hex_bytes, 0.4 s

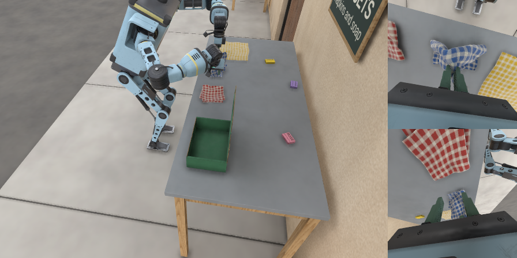R 118 840 1297, 9 86 50, -98 0 17, 44. L 151 854 1526, -2 100 -9, 16 9 98, 8. Base. Camera 973, 0 71 70, 100 0 0

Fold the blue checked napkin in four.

8008008008008008009997FA6CB6C2934800806F65800800800
